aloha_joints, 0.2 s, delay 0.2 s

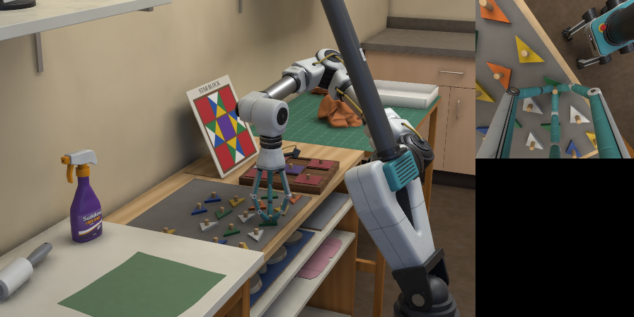R joints 147 24 -103 116 -63 79 144, 450 21 790, 0 0 -100, -53 85 0, 7, tips 0 -9 199, 9 5 199, -8 5 198. Torso joints 73. Base. Camera -509 1644 1590, 52 -79 -32, -84 -55 0
[2.570, 0.415, -1.802, 2.026, -1.105, 1.375, 2.510, 0.04, 0.000, -0.009, 0.199, 0.009, 0.005, 0.199, -0.008, 0.005, 0.198, 0.073, 0.000, 0.000, 0.000]

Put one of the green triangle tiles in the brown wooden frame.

[2.621, 0.525, -1.767, 1.977, -1.045, 1.492, 2.419, 0.00, 0.000, 0.002, 0.194, -0.006, -0.004, 0.192, 0.007, -0.003, 0.192, 0.073, 0.000, 0.000, 0.000]
